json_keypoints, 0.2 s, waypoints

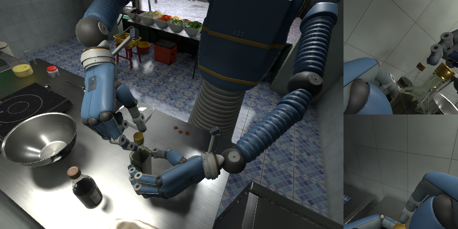R 922 -104 294, -14 52 -84, 97 25 -1, 24, tips 26 40 197, 27 112 199, 11 69 113, -19 66 100. L 920 -93 144, -7 -94 -34, -100 7 0, 55, tips 26 -36 197, 37 -117 200, 8 -118 199, -22 -117 194. Camera 1167 117 708, -64 -30 -71, -48 88 7
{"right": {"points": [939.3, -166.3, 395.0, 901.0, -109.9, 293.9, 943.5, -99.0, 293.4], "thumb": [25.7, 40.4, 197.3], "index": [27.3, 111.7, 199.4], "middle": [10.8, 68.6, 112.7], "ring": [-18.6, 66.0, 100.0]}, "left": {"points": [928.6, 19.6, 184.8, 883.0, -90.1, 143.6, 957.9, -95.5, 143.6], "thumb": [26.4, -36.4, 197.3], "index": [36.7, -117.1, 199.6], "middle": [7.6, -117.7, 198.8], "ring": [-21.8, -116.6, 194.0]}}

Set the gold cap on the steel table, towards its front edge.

{"right": {"points": [937.7, -166.3, 397.3, 900.4, -109.5, 295.8, 945.6, -99.2, 295.5], "thumb": [26.7, 38.4, 198.3], "index": [27.5, 110.9, 198.9], "middle": [10.9, 70.8, 118.1], "ring": [-18.5, 65.0, 105.4]}, "left": {"points": [928.6, 19.2, 184.9, 890.2, -91.0, 143.7, 950.6, -95.4, 143.7], "thumb": [28.0, -70.8, 188.3], "index": [36.2, -95.1, 195.2], "middle": [7.4, -108.3, 196.5], "ring": [-21.7, -112.7, 192.8]}}
